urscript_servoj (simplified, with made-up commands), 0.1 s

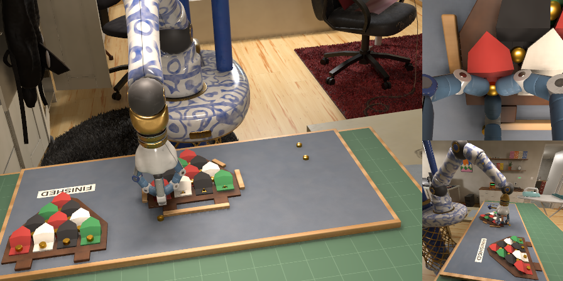R joints 14 40 7 92 -6 54 -64, 537 -78 23, -10 0 -99, 50 87 -5, 9, tips 0 -13 131, 11 6 132, -10 6 132. Torso joints 529. Base. Camera 1541 -43 707, -87 7 -49, 12 99 -8
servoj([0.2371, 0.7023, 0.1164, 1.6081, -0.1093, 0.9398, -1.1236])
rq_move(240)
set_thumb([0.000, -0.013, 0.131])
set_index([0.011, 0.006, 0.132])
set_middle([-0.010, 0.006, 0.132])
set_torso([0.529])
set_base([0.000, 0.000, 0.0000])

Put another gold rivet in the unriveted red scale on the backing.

servoj([0.2362, 0.7068, 0.1168, 1.5928, -0.1091, 0.9514, -1.1239])
rq_move(237)
set_thumb([0.000, -0.014, 0.131])
set_index([0.012, 0.006, 0.132])
set_middle([-0.011, 0.006, 0.132])
set_base([0.000, 0.000, -0.0001])
